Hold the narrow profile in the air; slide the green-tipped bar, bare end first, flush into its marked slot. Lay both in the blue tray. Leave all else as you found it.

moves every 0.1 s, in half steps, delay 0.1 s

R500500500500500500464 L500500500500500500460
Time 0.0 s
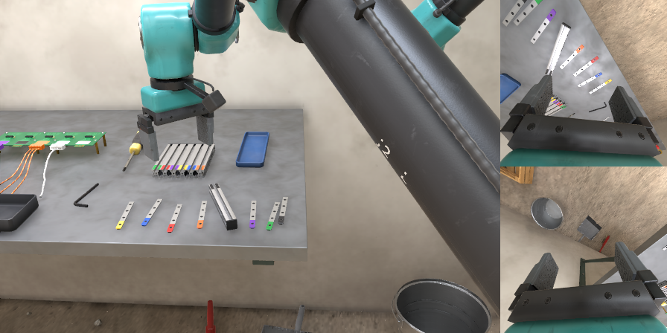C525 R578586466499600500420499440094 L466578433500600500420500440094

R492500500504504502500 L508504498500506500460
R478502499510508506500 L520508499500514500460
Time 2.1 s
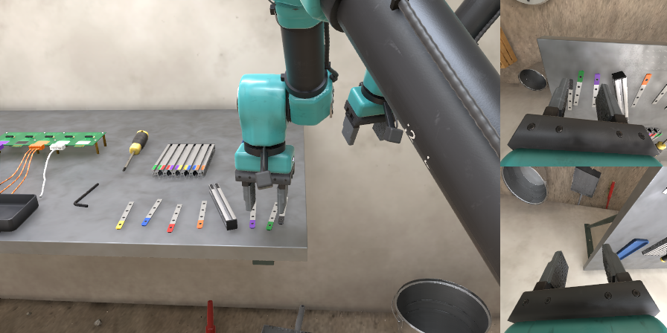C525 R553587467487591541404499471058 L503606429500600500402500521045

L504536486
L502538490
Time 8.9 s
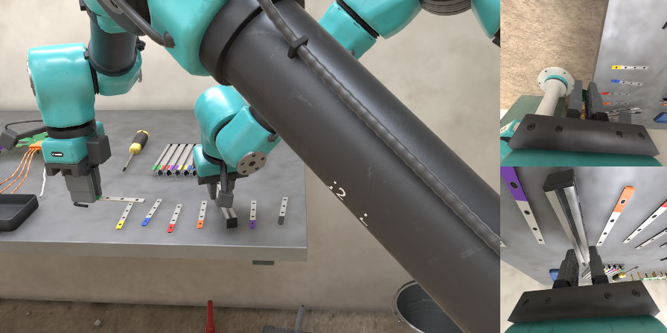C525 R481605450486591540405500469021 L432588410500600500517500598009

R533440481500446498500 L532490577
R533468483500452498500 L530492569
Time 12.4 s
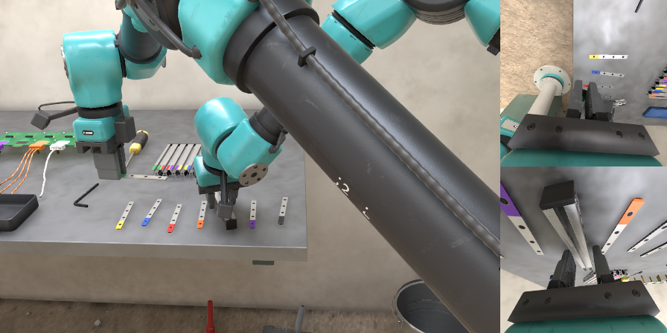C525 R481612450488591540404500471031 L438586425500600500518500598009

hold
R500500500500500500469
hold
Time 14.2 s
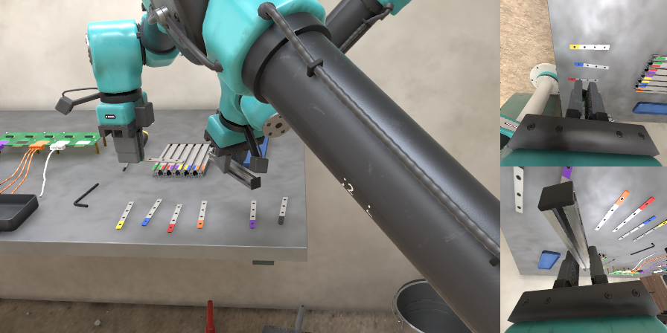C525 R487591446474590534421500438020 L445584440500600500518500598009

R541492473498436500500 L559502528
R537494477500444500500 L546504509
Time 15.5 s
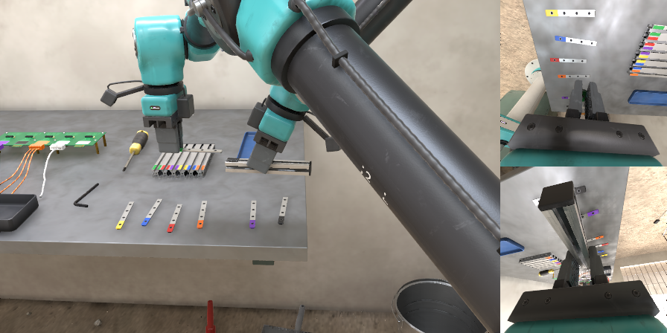C525 R500588437458591507482500402020 L460584448500600500518500598009

L498518486
L500516486
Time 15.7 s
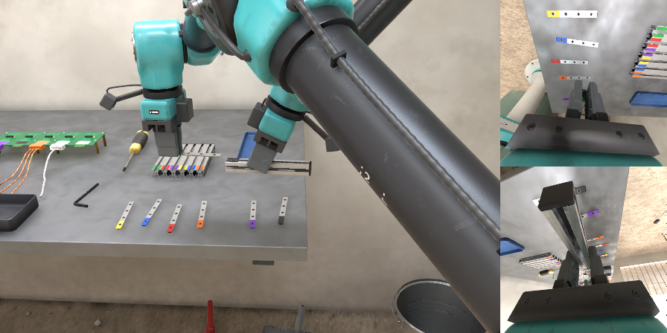C525 R500588437458591507482500402020 L459586446500600500518500598009

L504508490
L506502496
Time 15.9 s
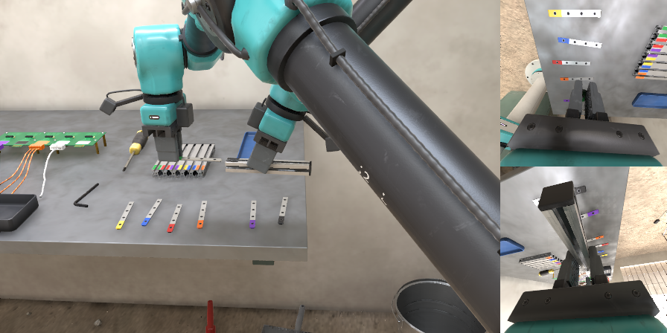C525 R500588437458591507482500402020 L459588445500600500518500598009

L510498498
L510498496
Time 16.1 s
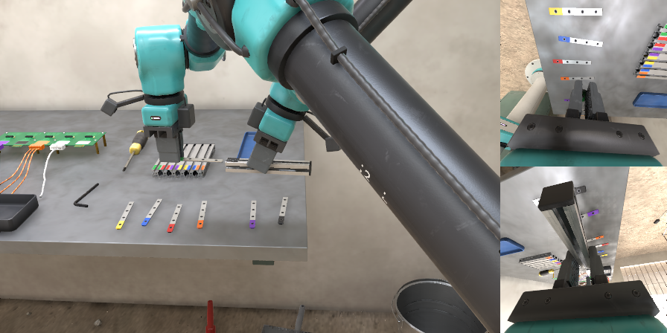C525 R500588437458591507482500402020 L460588445500600500518500598009

L510496496
L512496496
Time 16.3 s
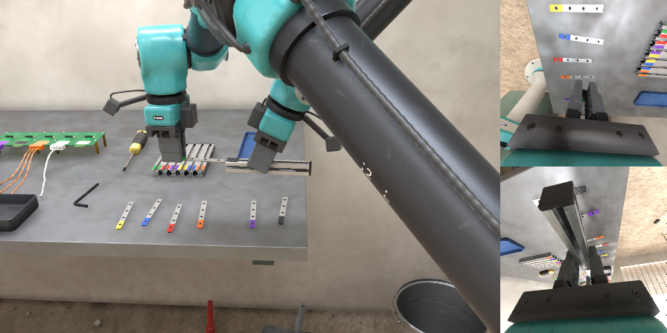C525 R500588437458591507482500402020 L461587444500600500518500598009

L514496496
L514496496
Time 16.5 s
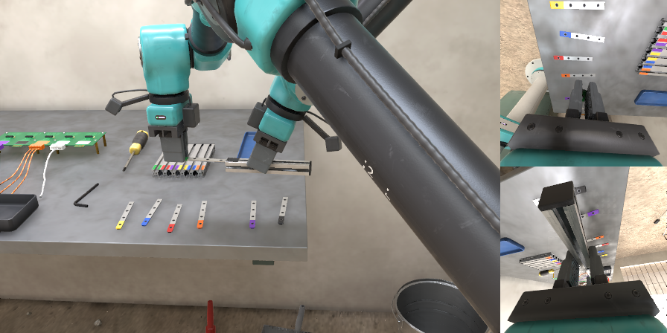C525 R500588437458591507482500402020 L463587444500600500518500598009

L508498498
hold
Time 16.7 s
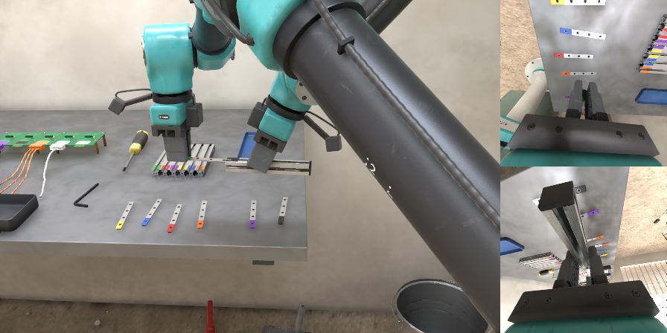C525 R500588437458591507482500402020 L464587443500600500518500598009

hold
hold
L506500500
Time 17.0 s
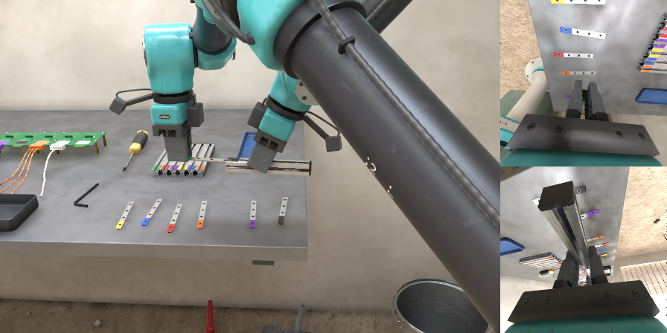C525 R500588437458591507482500402020 L464587443500600500518500598009

L514500498
L522498497
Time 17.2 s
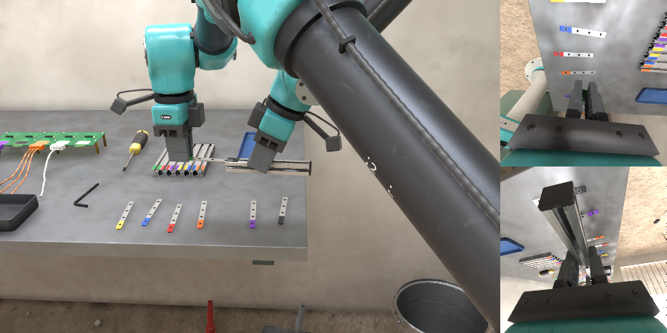C525 R500588437458591507482500402020 L465587443500600500518500598009

L530498495
L542500491
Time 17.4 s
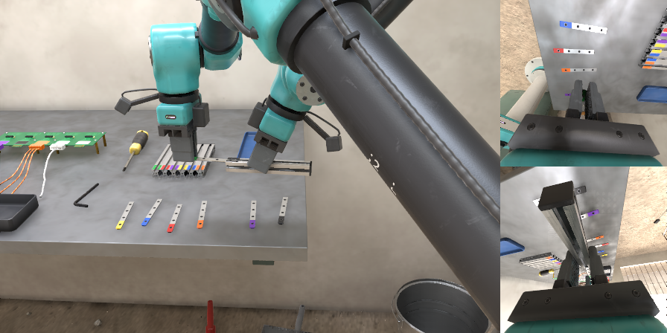C525 R501588437458591507482500402020 L467587443500600500518500598009

L548500492
R500500500 L544500491
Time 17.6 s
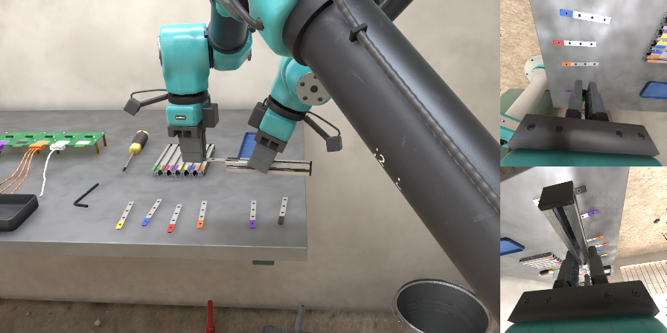C525 R500588437458590507482500402020 L472587442500600500518500598009

L536500493
L524498495
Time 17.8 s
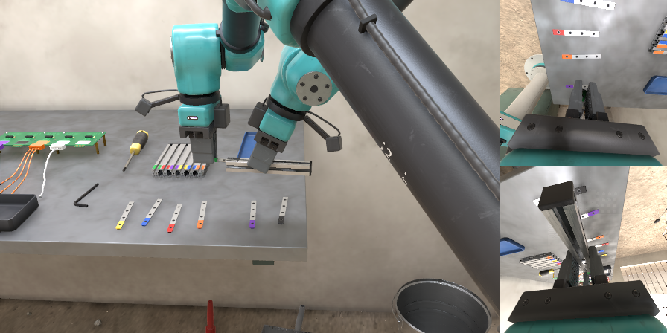C525 R501588437458590507482500402020 L477587441500600500518500598009

L516498499
hold
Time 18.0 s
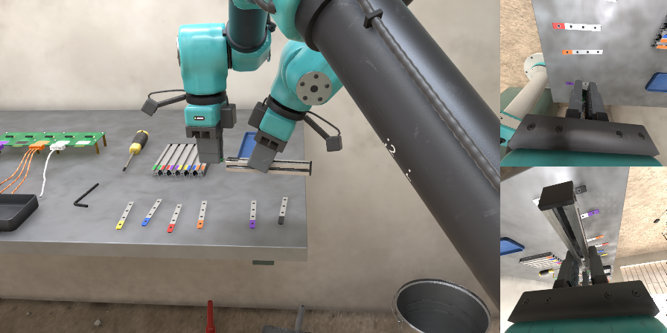C525 R501587437458590507482500402020 L479587441500600500518500598009

L502500500
hold
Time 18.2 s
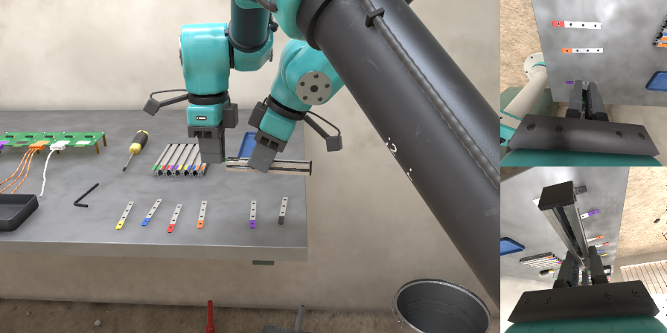C525 R501588437458591507482500402020 L480587441500600500518500598009

hold
L500500500500500500510
L500500500500500500507
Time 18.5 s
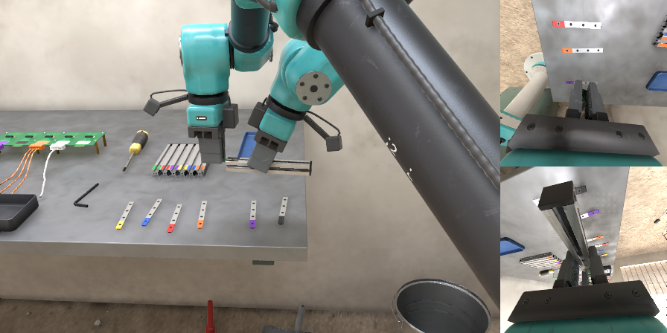C525 R501588437458591507482500402020 L480587441500600500518500598009

hold
hold
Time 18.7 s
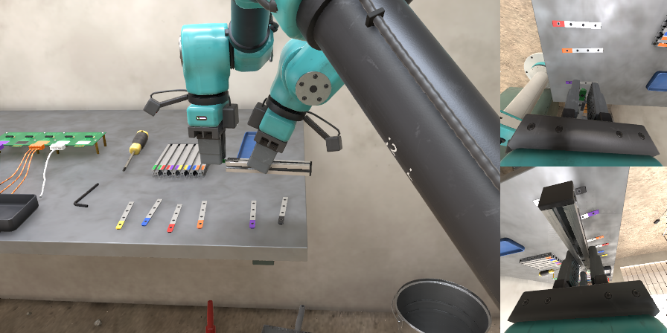C525 R501588437458591507482500402020 L480587441500600500518500598016

L498500500
L494500500
L486502502
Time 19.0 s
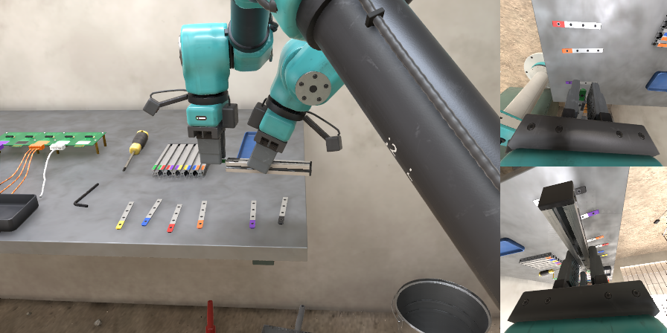C525 R501588437458591507482500402020 L480587441500600500518500598016

L476504503500500498500
L470506505500500496500
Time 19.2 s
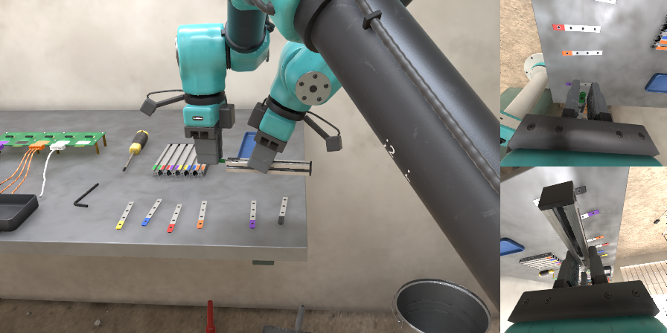C525 R501588437458591507482500402020 L478587441500600500518500598016

L476506505498500494500
L486508504498500492500
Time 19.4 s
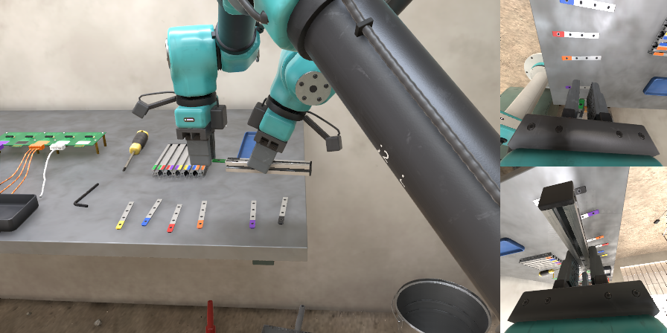C525 R501588437458591507482500402020 L474588441502600500518500598016

L492506502
hold
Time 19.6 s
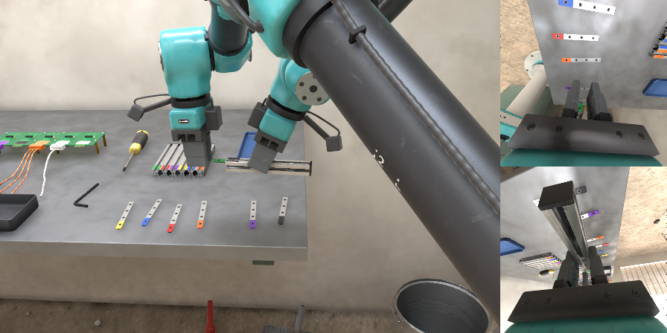C525 R501588437458591507482500402020 L473589442505600499518500598016

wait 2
L502498500500500500484
L504500498
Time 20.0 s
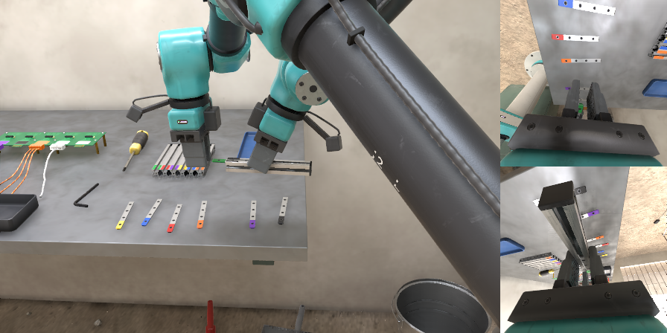C525 R501588437458591507482500402020 L473589442505600499518500598016

L508500498
L512500498
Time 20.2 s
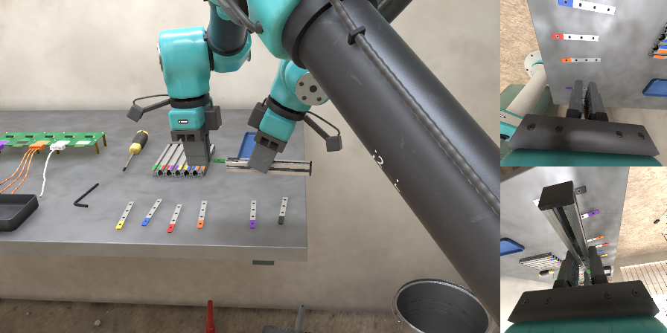C525 R501588437458591507482500402020 L473589442505600499518500598004

L520500497
L524500495
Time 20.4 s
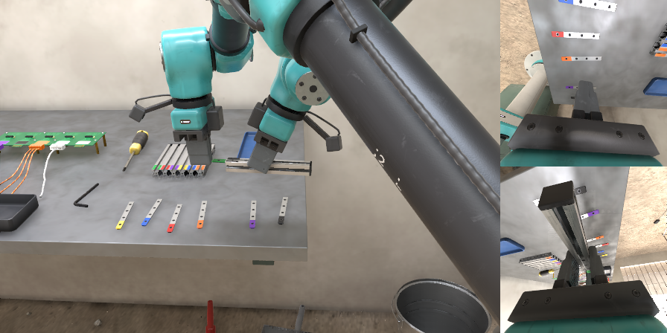C525 R501588437458591507482500402020 L475589441505600499518500598000

L522500497
L518500497
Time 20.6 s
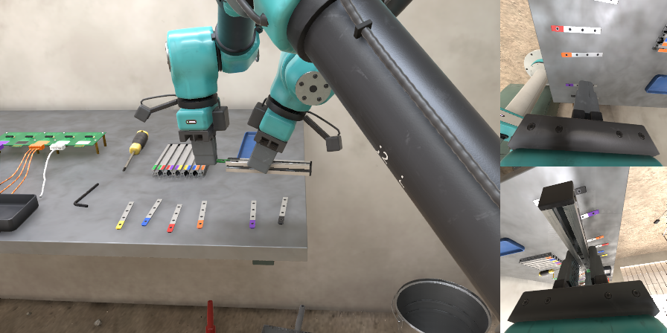C525 R501588437458591507482500402020 L477589441505600499518500598000

L514500498
L514500498
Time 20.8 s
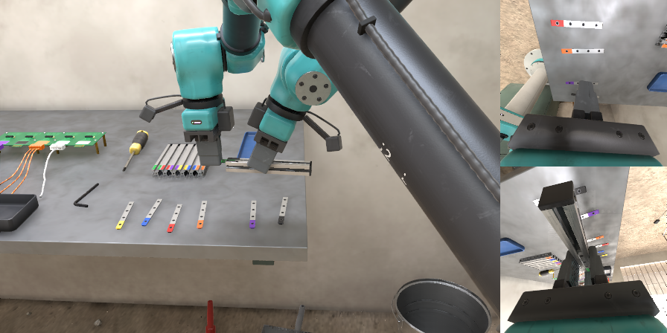C525 R501588437458591507482500402020 L479589441505600499518500598000

L514500498
L512498498500500498500
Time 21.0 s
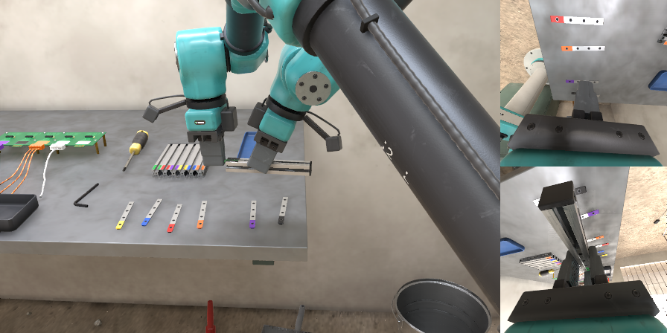C525 R501588437458591507482500402020 L481589440505600499518500598000

L506500498
hold
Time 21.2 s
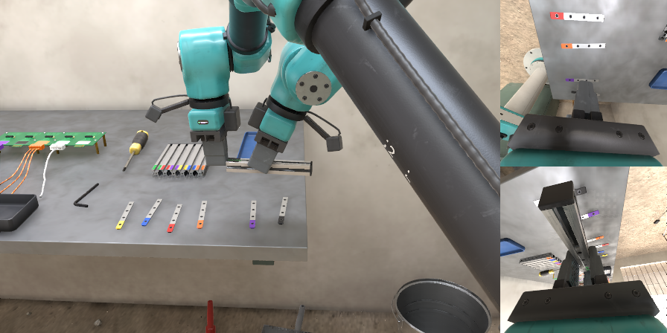C525 R501588437459591507482500402020 L482589440505600499518500598000

hold
L494500500
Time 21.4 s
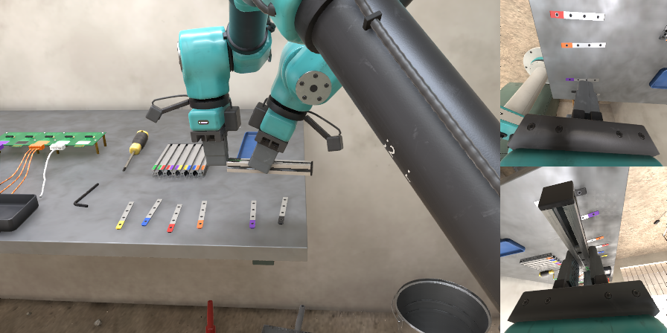C525 R501588437459591507482500402020 L482589440506600499518500598000

R496500502 L482500501
R498500514502506500500 L462498507
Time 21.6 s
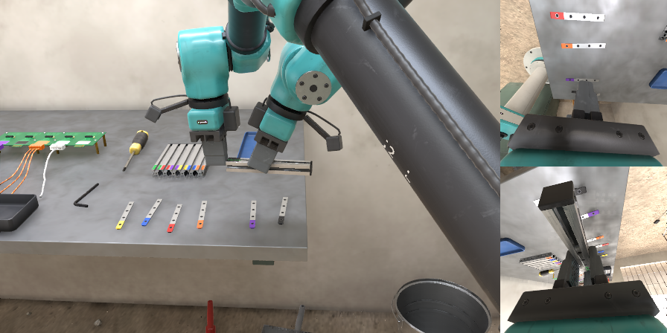C525 R501588437458591507482500402020 L481589440506600499518500598000

R499500528502514500500 L446494510
R498502548500524500500 L440488510
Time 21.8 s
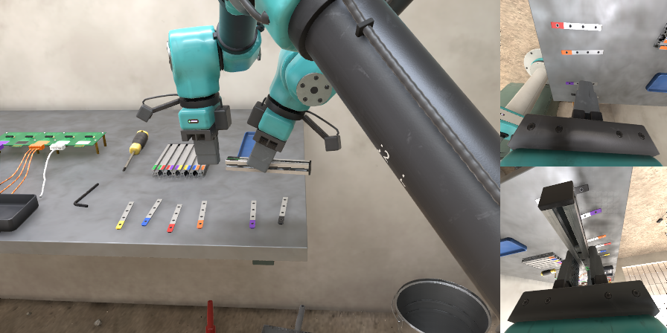C525 R500588439459591509479500402020 L476588441506600499518500598000

R496504568500534500500 L446480508
R495506592500546500500 L462480507
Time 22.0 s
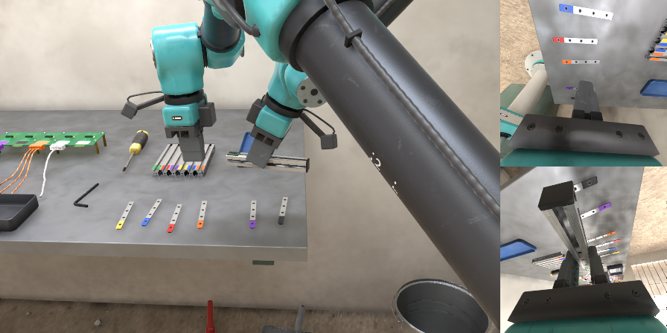C525 R500588445460591513469500405020 L470586442506600499518500598000

R495506608500554500500 L476486505
R494506618502560500500 L490492504
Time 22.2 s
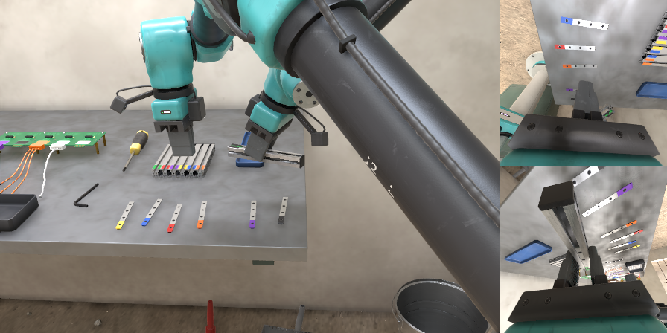C525 R500589456463591520452500412020 L466584443506600499518500598000

R494506622502562500500
R494506620502560500500 L500500500
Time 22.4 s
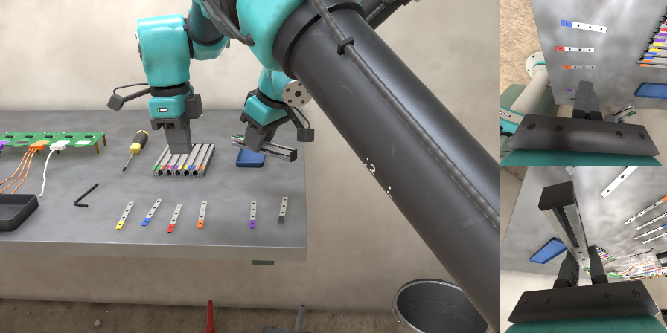C525 R499590469469591528433500426020 L465584443506600499518500598000

R496506620502560500500
R496506620502562500500
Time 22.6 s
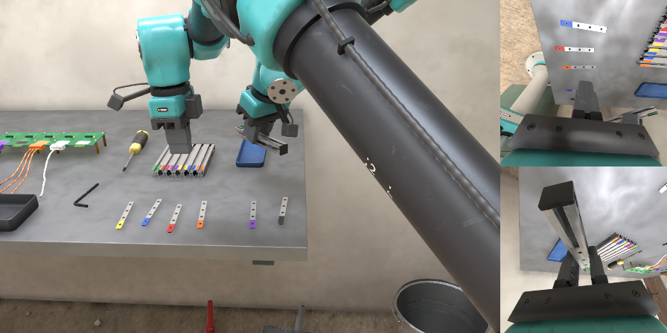C525 R498590482476591534418500443020 L465584443506600499518500598000

R496508618502562500500
R497508602502554500500
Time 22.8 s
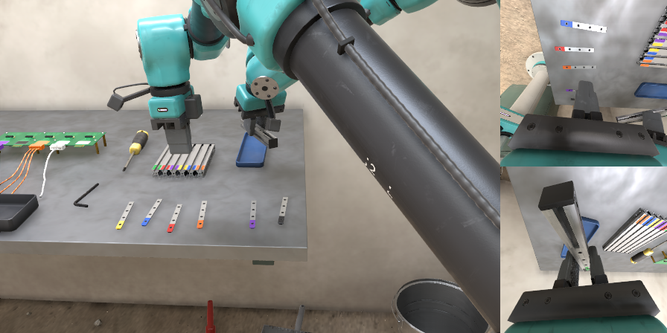C525 R498591495485591539407500464020 L465584443506600499518500598000

R497508586502546500500
R498512576502540500500
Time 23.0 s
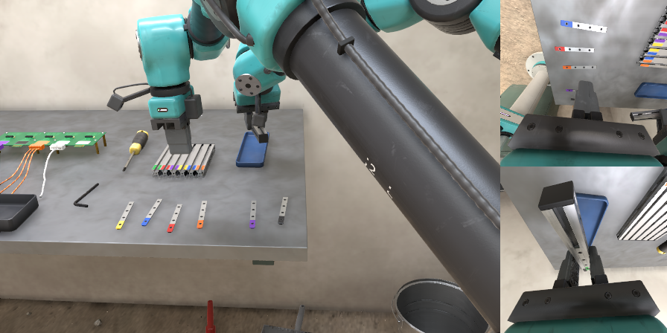C525 R498592506492591541402500482020 L465584443506600499518500598000

R498530562502532500500
R499542546502524500500
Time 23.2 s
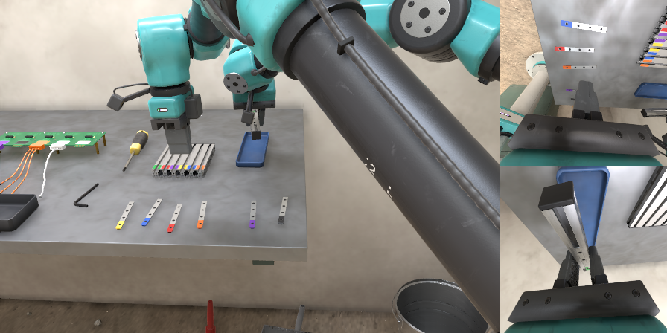C525 R498594514498591542400500497020 L465584443506600499518500598000

R497538522
R500528506500504498500
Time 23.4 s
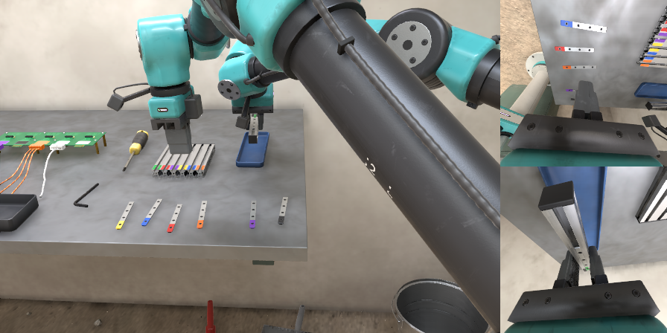C525 R498599518501591542400500504020 L465584443506600499518500598000

R500512500
R500506500500500500500
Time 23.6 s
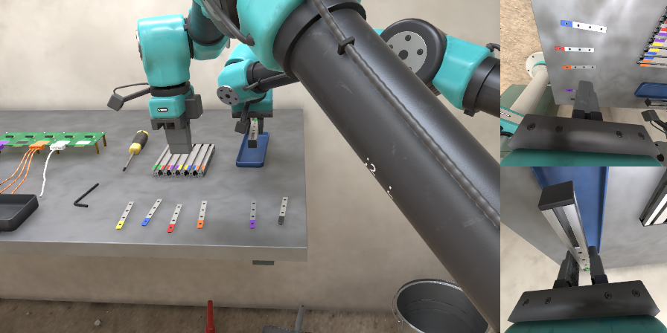C525 R498601518502591542400500505020 L465584443506600499518500598000

hold
hold
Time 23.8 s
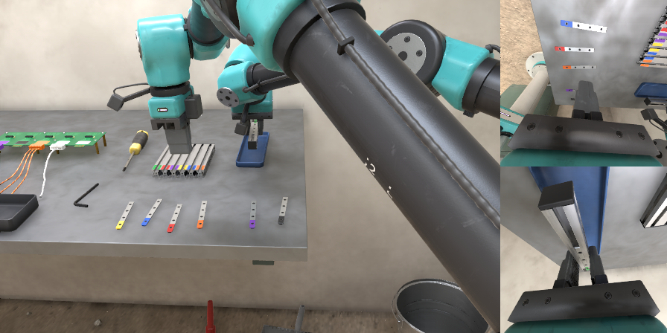C525 R498601518502591542400500505020 L465584443506600499518500598000

hold
R498508502 L500500500500500500540
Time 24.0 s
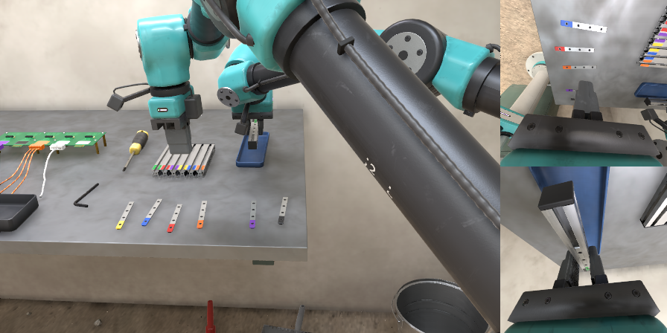C525 R498601518502591542400500505020 L465584443506600499518500598000

R496518504 L500500500500500500540
R496528504 L500500500500500500540
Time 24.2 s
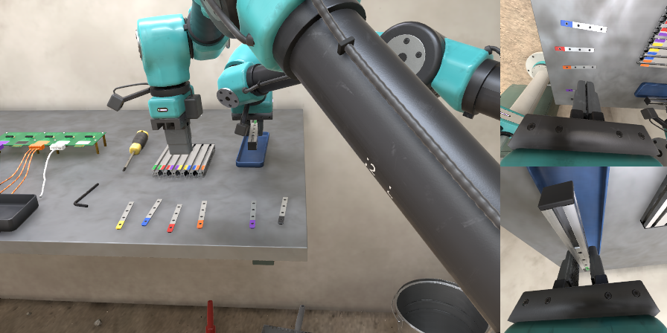C525 R497602518502591542400500505020 L465584443506600499518500598005

R496534504 L500500500500500500540
R496534504 L500500500500500500540
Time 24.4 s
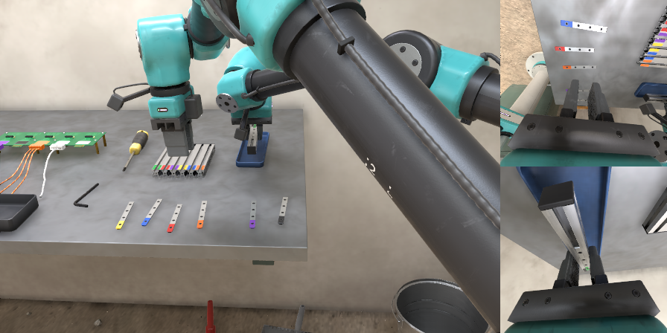C525 R497606519502591542400500505020 L465584443506600499518500598023

R498526502 L500500500500500500540
R500518500 L500500500500500500540
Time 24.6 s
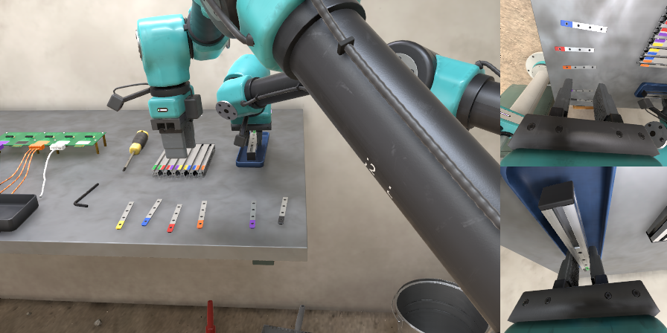C525 R497609519502591542400500505020 L465584443506600499518500598041

R500510500 L500500500500500500540
L500500500500500500539
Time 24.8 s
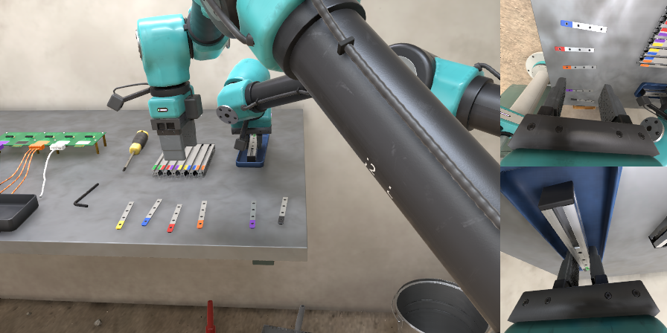C525 R497611519502591542400500505020 L465584443506600499518500598059

hold
hold
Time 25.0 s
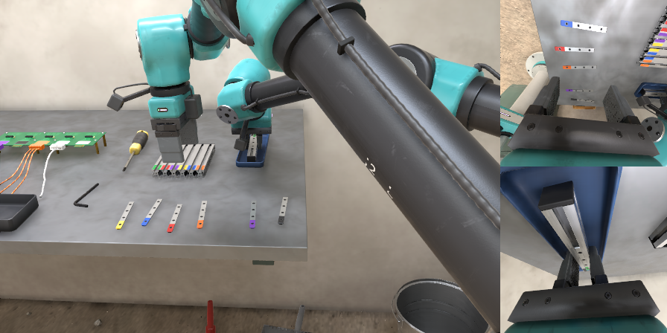C525 R497611519502591542400500505020 L465584443506600499518500598077

hold
hold
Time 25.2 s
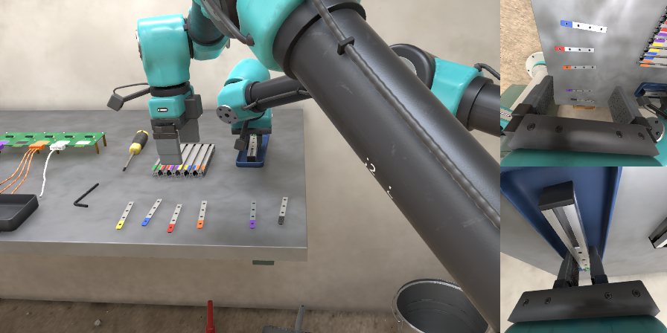C525 R497611519502591542400500505020 L465584443506600499518500598094

R500502500500500500510
R500502500500500500509
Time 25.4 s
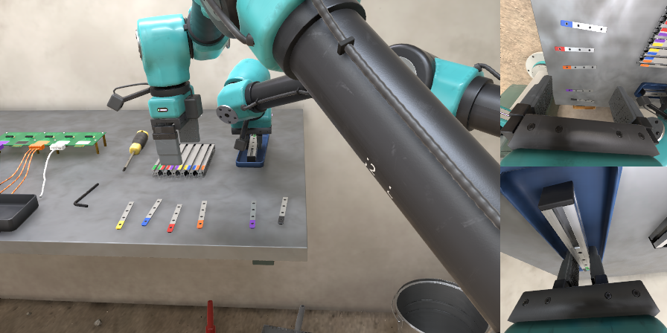C525 R497611519502591542400500505020 L465584443506600499518500598094

hold
R500500500
